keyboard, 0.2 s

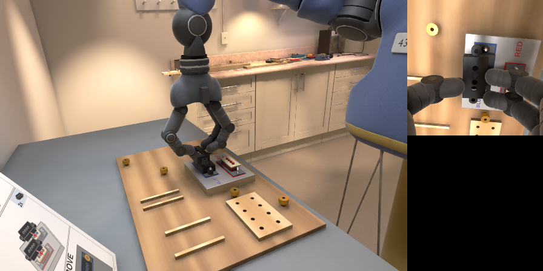R -24 241 530, -1 100 0, 90 2 43, 23, tips 0 -24 159, 15 21 160, -15 21 160. Camera 319, -2 36 93, 100 6 0

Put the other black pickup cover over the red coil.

> d40 e1 x15
